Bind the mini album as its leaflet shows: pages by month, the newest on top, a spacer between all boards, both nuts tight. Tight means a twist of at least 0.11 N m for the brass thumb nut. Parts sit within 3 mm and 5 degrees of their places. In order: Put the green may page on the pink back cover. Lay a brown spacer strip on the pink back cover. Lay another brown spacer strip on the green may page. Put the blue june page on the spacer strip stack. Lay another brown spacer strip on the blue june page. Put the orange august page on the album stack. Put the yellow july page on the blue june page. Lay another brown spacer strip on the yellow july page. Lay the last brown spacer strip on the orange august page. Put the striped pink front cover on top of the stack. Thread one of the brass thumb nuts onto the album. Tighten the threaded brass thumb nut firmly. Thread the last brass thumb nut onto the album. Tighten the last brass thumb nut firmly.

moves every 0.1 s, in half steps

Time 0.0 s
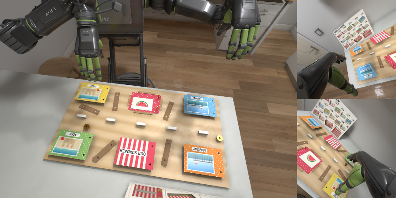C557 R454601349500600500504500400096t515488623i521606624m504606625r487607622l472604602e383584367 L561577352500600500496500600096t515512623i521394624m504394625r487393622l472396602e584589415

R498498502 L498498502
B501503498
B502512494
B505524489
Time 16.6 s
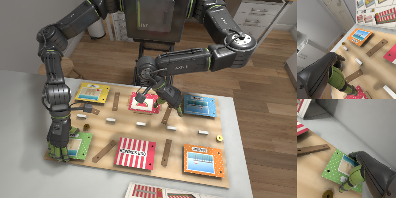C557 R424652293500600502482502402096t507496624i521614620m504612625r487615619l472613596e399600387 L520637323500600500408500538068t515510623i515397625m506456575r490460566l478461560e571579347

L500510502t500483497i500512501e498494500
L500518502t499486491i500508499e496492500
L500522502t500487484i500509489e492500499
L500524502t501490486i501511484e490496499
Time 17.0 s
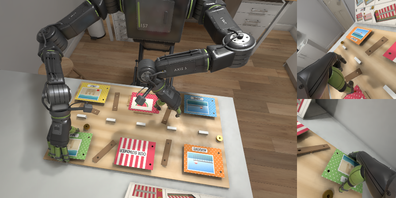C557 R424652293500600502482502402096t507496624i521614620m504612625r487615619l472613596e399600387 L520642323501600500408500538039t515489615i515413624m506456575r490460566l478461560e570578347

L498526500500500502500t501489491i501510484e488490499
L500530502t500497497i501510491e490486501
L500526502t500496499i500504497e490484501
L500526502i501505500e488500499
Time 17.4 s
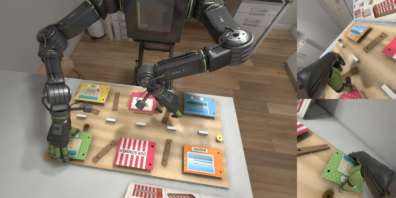C557 R424652293500600502482502402096t507496624i521614620m504612625r487615619l472613596e399600387 L520648323500600500408500539025t516481606i516426608m506456575r490460566l478461560e567576347

L500526500i500501499m500500499l501500499
L502526502i500502500l501500500
L504522502t500501500i500502499
L502518502t501500500i500501500
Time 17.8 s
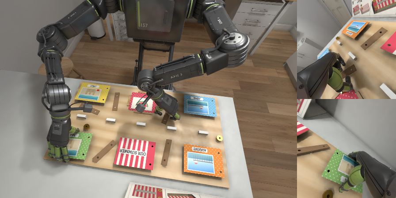C557 R424652293500600502482502402096t507496624i521614620m504612625r487615619l472613596e399600387 L520654323500600500408500538022t516479606i517428607m506456574r490460566l479461560e566579346

L502514502m500500501
L502506502t500499500
hold
hold
L500500502
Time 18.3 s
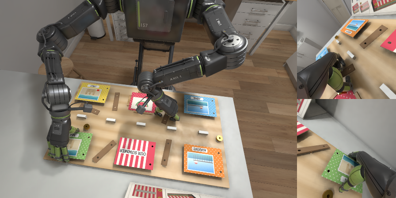C557 R424652293500600502482502402096t507496624i521614620m504612625r487615619l472613596e399600387 L520656323500600500408500538021t517478606i517428607m506456575r490460566l479461560e566580346

L500506502
L502510502
L502510502
L502496502i500499501
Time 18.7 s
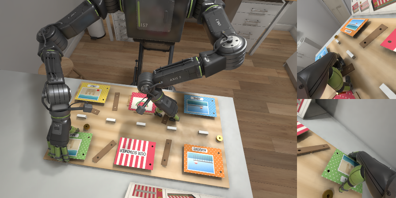C557 R424652293500600502482502402096t507496624i521614620m504612625r487615619l472613596e399600387 L520657323500600500408500538021t517478606i517429606m506456575r490460566l479461560e566581346

hold
Li500499501
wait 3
Lt501495500i500505500
hold
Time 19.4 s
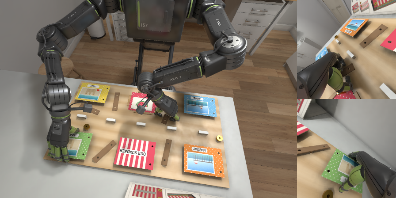C557 R424652293500600502482502402096t507496624i521614620m504611625r487615619l472613596e399600387 L520657323500600500408500539020t517477606i517429607m506456575r490460566l479461560e566581346

hold
Li500505500
Lt500499500i501505500
Lt500498500
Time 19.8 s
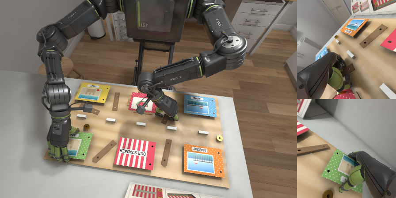C557 R424652293500600502482502402096t507496624i521614620m504611625r487615619l472613596e399600387 L520657323500600500408500539012t517473606i518435608m506456575r490460566l479461560e566581346

Lt500497500i500505500
Lt500497500i500505500
Lt500500499i500501499m500500499
Lt501497498i501503498m500500498r500500498l500500498
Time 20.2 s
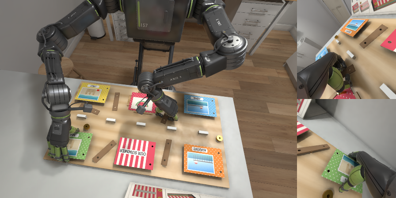C557 R424652293500600502482502402096t507496624i521614620m504611625r487615619l472613596e399600387 L520657323500600500408500539010t517472607i518437608m506456574r490460566l479461560e566580346

Lt500494497i501505497m500500497r500500497
Lm500500497l501500497
Lm500500497r500500497
Li501507497m500500497r500500497l501500497
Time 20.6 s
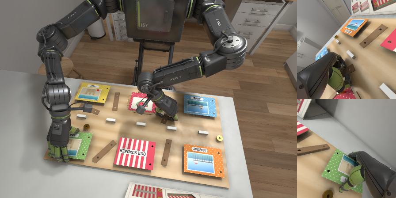C557 R424652293500600502482502402096t507496624i521614620m504611625r487615619l472613596e399600387 L520657323500600500408500539010t518471607i518436608m506456570r490460562l479461557e566580346

Lm500500497
Lm500500497r500500497l500500498
Lm500500497l500500498
hold
Lm500500497r500499497l500499498
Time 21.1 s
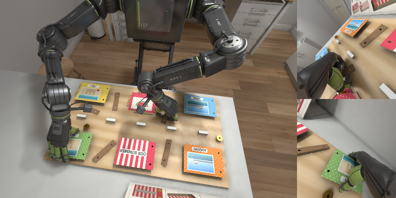C557 R424652293500600502482502402096t507496624i521614620m504611625r487615619l472613596e399600387 L520657323500600500408500539010t517471607i518436608m506456566r490460559l479461553e566580346

L502502502
hold
Lm500499498r500499499l500499499
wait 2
L502490502r499499499l500499499
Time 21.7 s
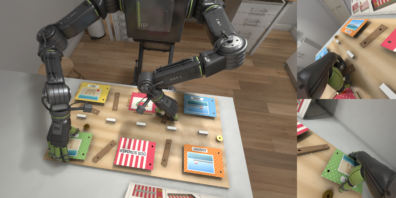C557 R424652293500600502482502402096t507496624i521614620m504611625r487615619l472613596e399600387 L520657323500600500408500539010t517471607i518436608m506455563r490459557l478459551e566581346

L502478502
L502464500
L502454502500504500500
L501446506498514500500
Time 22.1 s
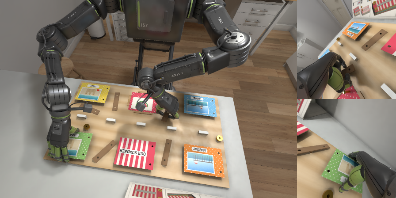C557 R424652293500600502482502402096t507496624i521614620m504611625r487615619l472613596e399600387 L520650323500600500408500540010t517471607i518437608m506455563r490458556l478458551e567577346

L497444510498528502500
L495456515500546502500e525460507
L496472517500558500500e529462509
L496480517498562500500
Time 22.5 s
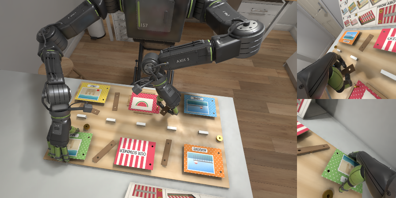C557 R424652293500600502482502402096t507496624i521614620m504611625r487615619l472613596e399600387 L519641326499600500426500567010t517471607i518437608m506455563r490458556l478458551e573568348

L496484517498564502500
L496488519498564502500
L496490521498564502500
L496492521500564502500e550488517
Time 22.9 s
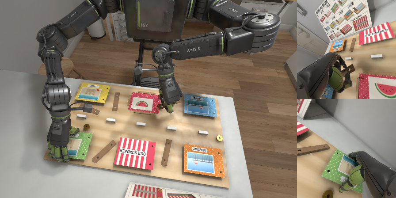C557 R424652293500600502482502402096t507496624i521614620m504611625r487615619l472613596e399600387 L517638330499600499466500594010t517471607i518437608m506455563r490458556l478458551e583565351

L496494519500562502500e554488518
L494494519500562504500e554496520
L494496519500564504500e555502522
L494496519498564502500e555502522
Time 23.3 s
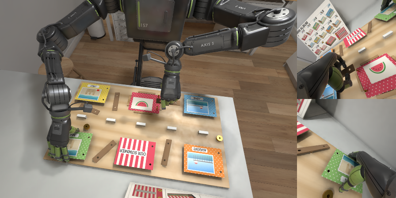C557 R424652293500600502482502402096t507496624i521614620m504611625r487615619l472613596e399600387 L516638334498600501514499599010t517471607i518437608m506455563r490458556l478458551e594564355

L496496519498564502500e549506523
L496498519500562502500e545504524
L494500519500562504500e538500522
L494500519500564504500e528498519
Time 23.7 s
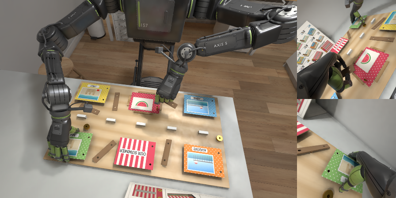C557 R424652293500600502482502402096t507496624i521614620m504611625r487615619l472613596e399600387 L514638338498600502559500581010t517471607i518437608m506455563r490458556l478458551e604564360

L494500519500564502500e518488514
R500498502 L494502519500562502500
L494502517500560502500
L495504515500558502500e498504498
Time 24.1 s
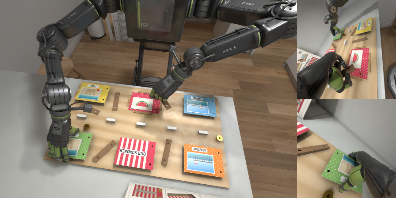C557 R424652293500600502482502402096t507496624i521614620m504611625r487615619l472613596e399600387 L513639342499600505590499544010t517471607i518437608m506455563r490458556l478458551e606561362

L495506513498558502500e505538493
L495512515498560502500e503556488
L496516517500562500500
L497522512500550500500
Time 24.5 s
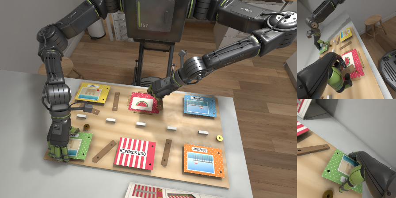C557 R424652293500600502482502402096t507496624i521614620m504611625r487615619l472613596e399600387 L512641345500600505600500500010t517471607i518437608m506455563r490458556l478458551e606570360

L497526510500532500500
L499520506500516500500
hold
L502500502
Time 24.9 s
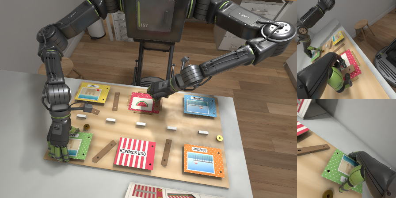C557 R424652293500600502482502402096t507496624i521614620m504611625r487615619l472613596e399600387 L511646346501600505599500485010t517471607i518436608m506455563r490458556l478458551e604576358

hold
hold
L503500506496498500500
L503504512490496501500
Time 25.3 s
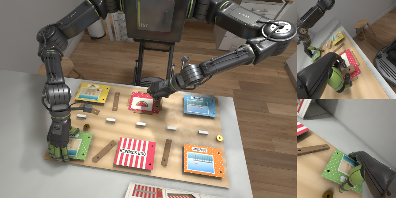C557 R424652293500600502482502402096t507496624i521614620m504611625r487615619l472613596e399600387 L512646346501600503599500486010t517471607i518436608m506455563r490458556l478458551e605575358

L503504512490498503500
L501504506
L500504502
hold
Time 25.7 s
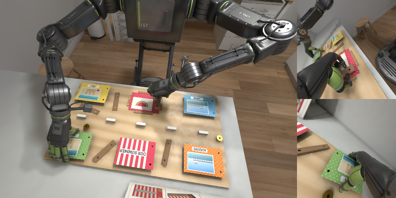C557 R424652293500600502482502402096t507496624i521614620m504611625r487615619l472613596e399600387 L512647347499600500599501486010t517471607i518436608m506455563r490458556l478458551e606575359

hold
hold
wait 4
L500500502498500498500
L500502504t499496497r500499500
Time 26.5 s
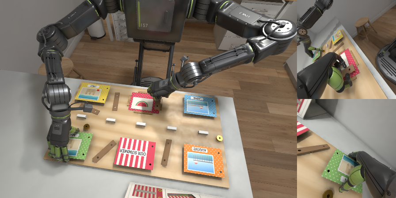C557 R424652293500600502482502402096t507496624i521614620m504611625r487615619l472613596e399600387 L512647347500600499599500486010t517471607i518436608m506455563r490458556l478458551e605575359

L500502504498500500500
L500504502
L500506502
L500506502
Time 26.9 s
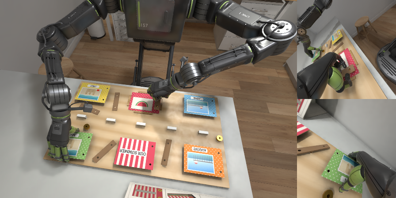C557 R424652293500600502482502402096t507496624i521614620m504611625r487615619l472613596e399600387 L512649347500600499599500487010t517471607i518436608m506455563r490457556l478458551e605575359

L502506502
L502506502
hold
hold
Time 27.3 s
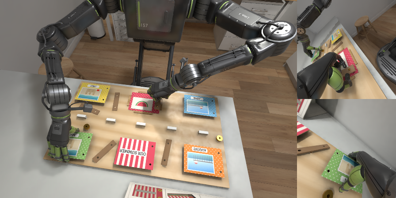C557 R424652293500600502482502402096t507496624i521614620m504611625r487615619l472613596e399600387 L512650347500600499599500487010t517471607i518436608m506455563r490457556l478458551e605576359

hold
L500492500504498500500
L500484500510498501500
L500480500516498502500e500504500
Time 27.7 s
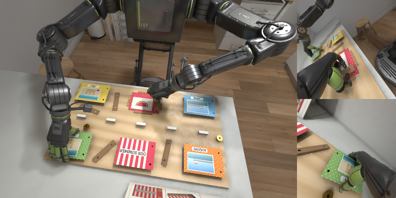C557 R424652293500600502482502402096t507496624i521614620m504611625r487615619l472613596e399600387 L512648347499600504599501488010t517471607i518436608m506455563r490457556l478458551e605576359

L502480500516498502500e500502500
L500486500510500501500
L500494500504500500500
hold
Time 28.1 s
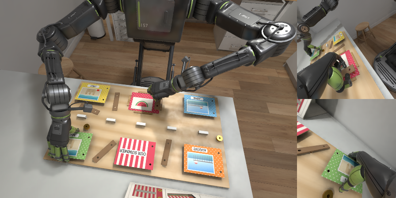C557 R424652293500600502482502402096t507496624i521614620m504611625r487615619l472613596e399600387 L512646347499599511599502488010t517471607i518436608m506455563r490457556l478458551e605577358

hold
L502500504492500499500
L503504506488502499500
L500504504490502499500
